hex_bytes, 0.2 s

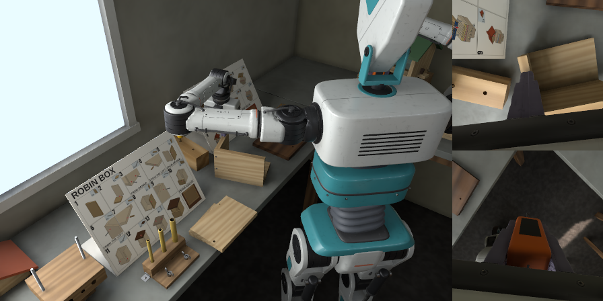R 571 650 1279, 0 100 0, 99 0 -13, 42. L -17 824 1198, 5 99 14, 92 1 -39, 0. Base. Camera 985, -1 61 79, 100 1 0

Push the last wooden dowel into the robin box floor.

800800800800800800C019119227337B27D98DBFF4800800800
